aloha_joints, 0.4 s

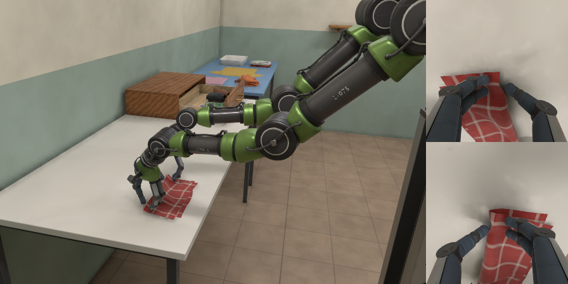R joints -9 35 48 10 -44 165, 727 -109 30, 0 0 -100, -94 -33 0, 27, tips 0 -23 145, 12 22 146, -12 22 147. L joints -12 36 46 8 -42 167, 728 78 28, 1 0 -100, 94 -35 1, 27, tips 0 23 146, 12 -22 147, -12 -21 146. Torso joints 674. Base. Camera 311 1011 642, 20 -91 -37, -97 -23 3
[-0.203, 0.637, 0.798, 0.141, -0.734, 2.917, 0.22, 0.000, 0.023, 0.146, 0.012, -0.022, 0.147, -0.012, -0.021, 0.146, -0.151, 0.616, 0.840, 0.174, -0.768, 2.875, 0.22, 0.000, -0.023, 0.145, 0.012, 0.022, 0.146, -0.012, 0.022, 0.147, 0.674, 0.000, 0.000, 0.000]

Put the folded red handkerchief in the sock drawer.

[-0.192, 0.606, 0.958, 0.166, -0.871, 2.876, 0.26, 0.000, 0.025, 0.146, 0.012, -0.024, 0.147, -0.012, -0.025, 0.146, -0.139, 0.590, 1.009, 0.234, -0.931, 2.778, 0.29, 0.000, -0.027, 0.145, 0.012, 0.026, 0.146, -0.012, 0.026, 0.147, 0.674, 0.000, 0.000, 0.000]
